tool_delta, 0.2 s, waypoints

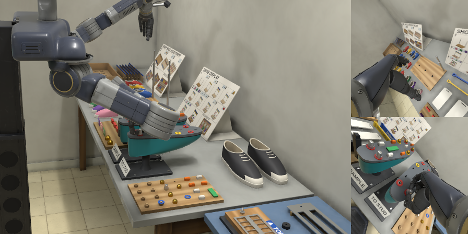R -98 598 1469, 3 100 4, 75 -5 66, 5, tips 18 32 107, 19 60 108, 7 45 63, -10 43 56, -22 42 51. L -115 325 2089, 0 100 0, -2 0 -100, 96, tips 15 12 123, 21 -106 124, 4 -106 125, -13 -107 122, -28 -104 102. Base. Camera 753, 2 33 94, 100 -6 0

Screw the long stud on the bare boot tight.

R500500500500499501495t502508496i501491495m500499501r500499500l500500500 L500500500500500500500 B500500500
